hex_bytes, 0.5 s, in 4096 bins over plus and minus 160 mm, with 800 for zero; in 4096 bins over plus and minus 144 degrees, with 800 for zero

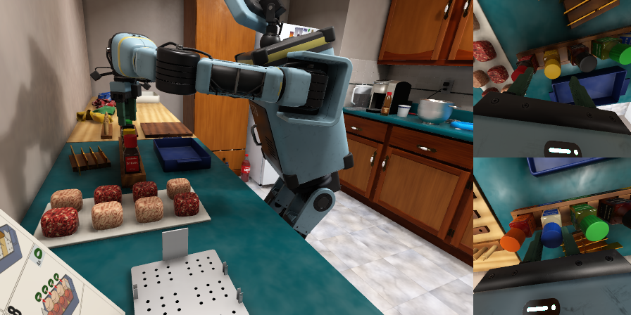R -437 227 1071, -2 100 2, 44 2 -90, 36. L -346 186 858, 0 100 1, 4 -1 100, 72. Base. Camera 378, 2 32 95, 100 -7 0

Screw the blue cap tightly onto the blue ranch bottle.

80080B80C8017FBB3AB7E800800800800800800584800800800
